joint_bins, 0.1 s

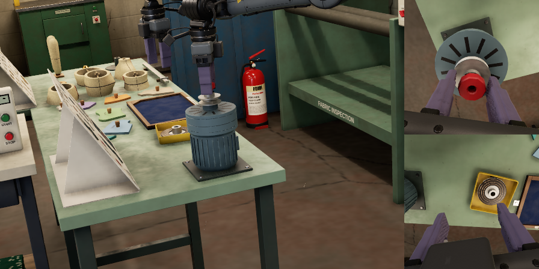R joints -29 5 -8 121 26 -92 -17, 261 -252 258, 0 0 -100, 0 -100 0, 73. L joints -1 4 -62 95 71 -92 130, 261 2 221, 0 -1 -100, -67 -74 0, 44. Torso joints 712. Base. Camera 1122 1438 644, -47 -82 -31, -84 53 -11

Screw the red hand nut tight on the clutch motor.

128 128 128 128 128 128 128 198 128 128 128 128 128 128 128 12 128 128 128 128
